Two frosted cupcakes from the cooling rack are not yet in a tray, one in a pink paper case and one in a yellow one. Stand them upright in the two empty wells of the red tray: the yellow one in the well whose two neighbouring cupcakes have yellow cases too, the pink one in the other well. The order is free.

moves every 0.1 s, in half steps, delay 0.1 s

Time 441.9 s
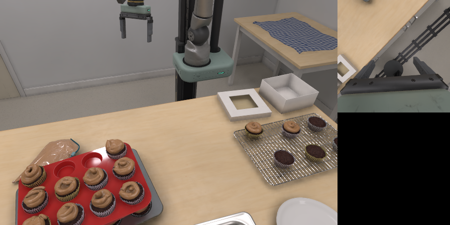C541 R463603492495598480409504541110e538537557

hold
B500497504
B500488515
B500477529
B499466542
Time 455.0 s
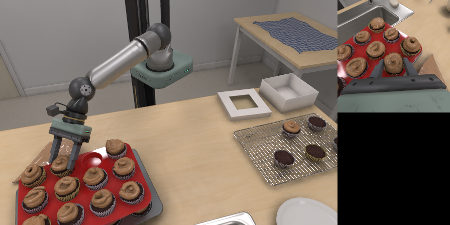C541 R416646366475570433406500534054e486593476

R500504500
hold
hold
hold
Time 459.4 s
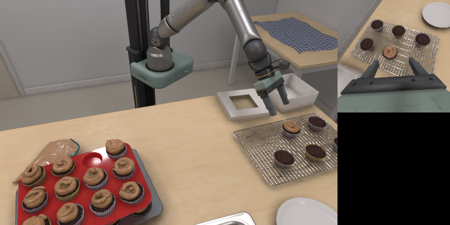C541 R601645429544577453427500432086e548567536

R506504499
hold
hold
R514522485
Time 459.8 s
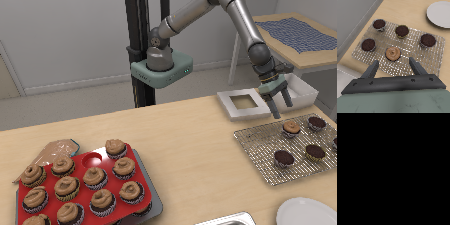C541 R604647429544577454428500431086e549569536

R529546472
R534556468
R529548472
R523538477
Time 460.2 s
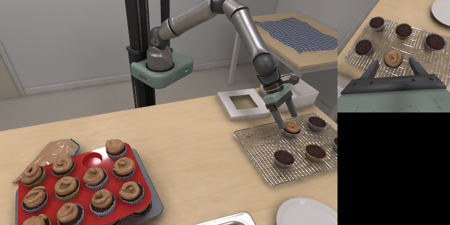C541 R609656423544577454428500431086e553577530

R518530483
R509514492
R502504497
hold
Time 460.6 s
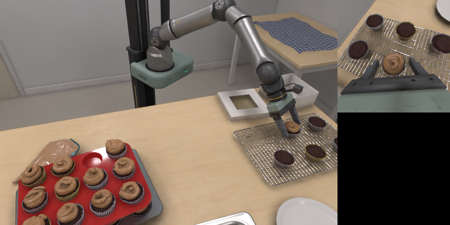C541 R612662420544577454428500431086e556583526

R500498500500500500470
hold
R500500500
R500500500500500500497
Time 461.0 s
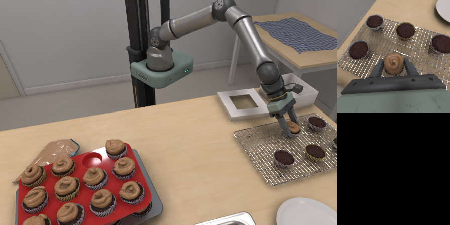C541 R613661420544577454428500431056e556583526

hold
R500500500
R500496500
R500478500
R498454499
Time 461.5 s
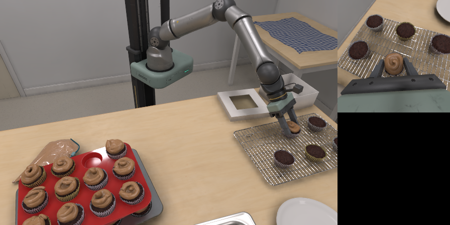C541 R613661420544577454428500431054e556583526

R493436500
R488430499
R485434496
R485446496
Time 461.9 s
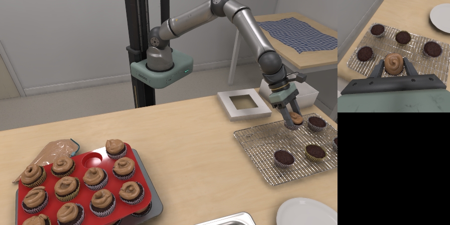C541 R611648420544577454428500431054e553578528

R490468497
hold
hold
hold
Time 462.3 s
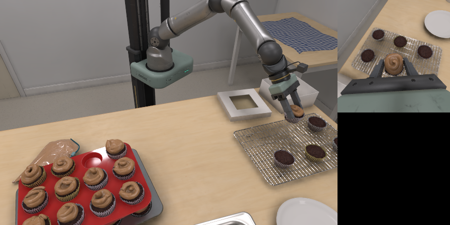C541 R609641419544577454428500431054e551575529

hold
hold
R471488495500504500500e497490508
R439476491500510500500
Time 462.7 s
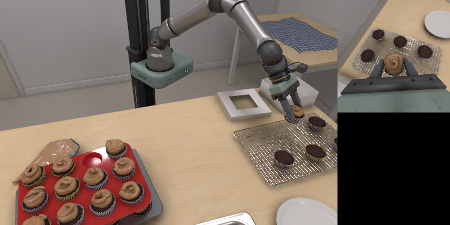C541 R609641419544577454428500431054e551575529

R417468487498514499500
R404470484500518500500
R397472484502520501500
R395474485500522500500
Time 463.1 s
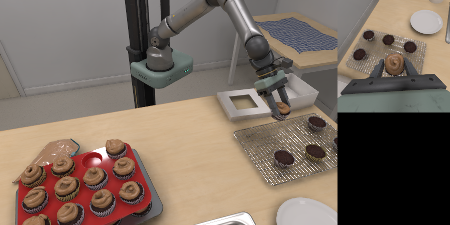C541 R592635416540576449421500439054e547568531

R395478485500524500500
R395480485500524500500
R394486484499526502500
R392490483500526503500e492494504
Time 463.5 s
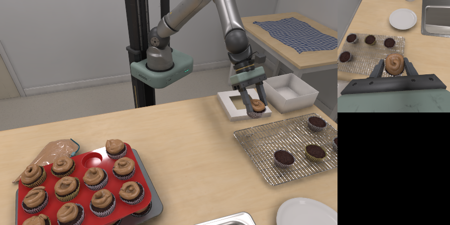C541 R568630413530576443411501454054e540561534

R394492484502526501500
R392494483500528500500
R391496484500530500500
R393500486500530500500
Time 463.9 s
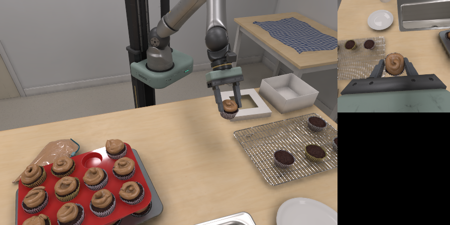C541 R544628409518576438404500473054e538559533

R393500486500528500500
R391500484500528500500
R391500484502528501500
R391500487500528503500
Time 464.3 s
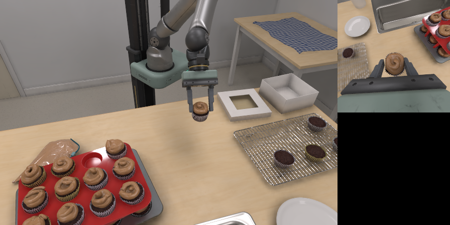C541 R520628406504576436400501495054e536560530

R391500487499526502500
R393500486500526500500e492516464
R393500486500526500500e492518458
R394498487500524500500e484516458
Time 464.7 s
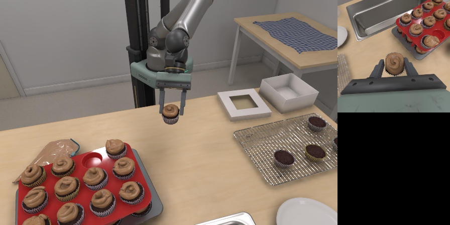C541 R495628403490577437401500516054e534562522

R393498488500522500500
R394500487499520502500
R403500489499518502500
R413500489500516500500
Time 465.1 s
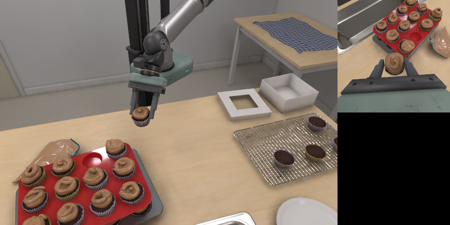C541 R472628400479577439405500533054e529565513

R426500491500512500500
R442500493500510500500
R467498497
hold
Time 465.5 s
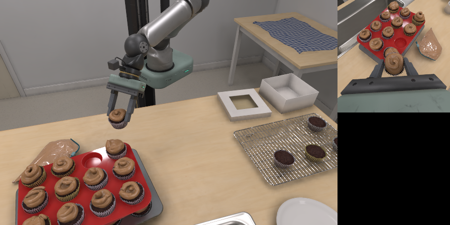C541 R455628398473577442409500542054e523568505

hold
hold
hold
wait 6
R481500475
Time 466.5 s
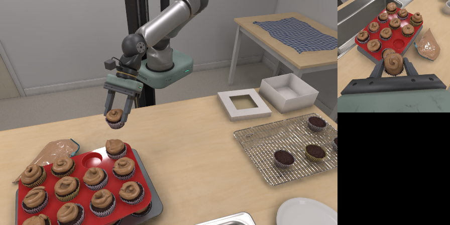C541 R453628398473577442409500543054e522568504

R461500450
R446504433
R442504428
R445522430
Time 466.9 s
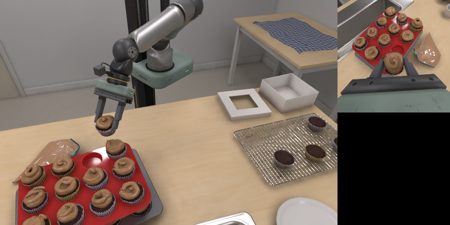C541 R446628389473577442410500543054e515573495

R452540441
R469554458e468548460
R483560477
R493556490
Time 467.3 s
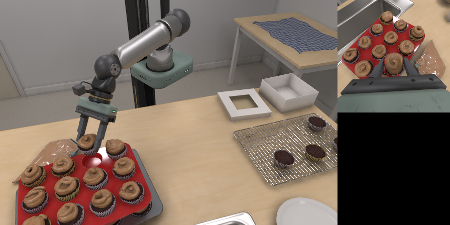C541 R436636376473577442410500543054e504584484

R497546498
R500536500
R502526501
R500514500
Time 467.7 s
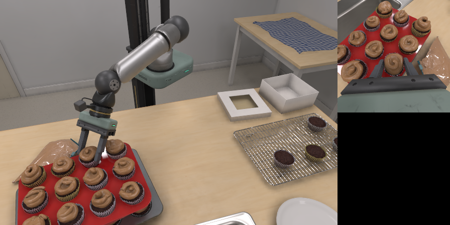C541 R435647374473577442409500542054e503588481

hold
hold
hold
R500498500500500500518
hold
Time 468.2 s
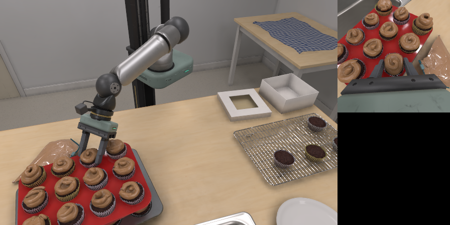C541 R435649374473577442409500542054e503589481

hold
hold
R502496501
R504476505
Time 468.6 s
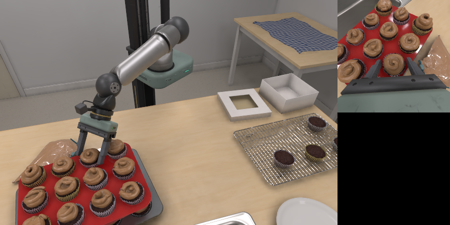C541 R435648374473577442409500543072e503589481

R506454512
R509434522
R512424530500500500504
R519422537e526458535
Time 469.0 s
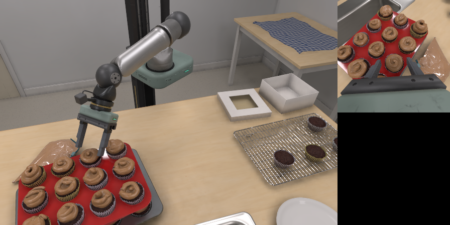C541 R436639377473577442409500542072e505583484

R522430544500500500506
R522444547
R520454546500500500504
R520464540
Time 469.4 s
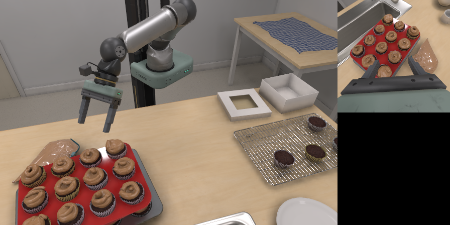C541 R441623387473576441409500542082e511573493

R516472535
R508484519
R502496504
hold
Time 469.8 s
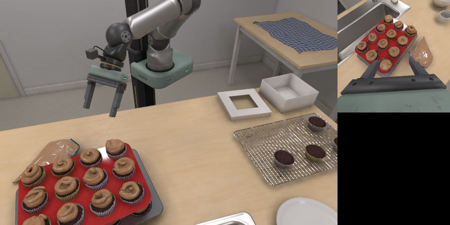C541 R444617394473576441409500542086e515568500

hold
hold
hold
hold
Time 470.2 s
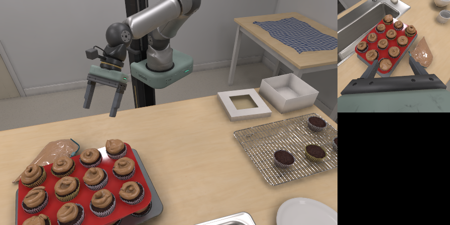C541 R444617394473576441409500542086e515568500

hold
hold
hold
hold
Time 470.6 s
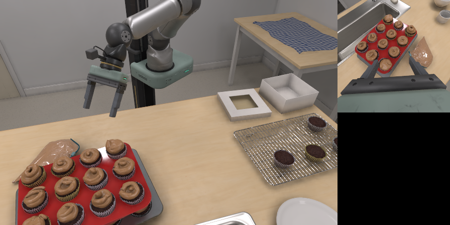C541 R444617394473576441409500542086e514568500

done
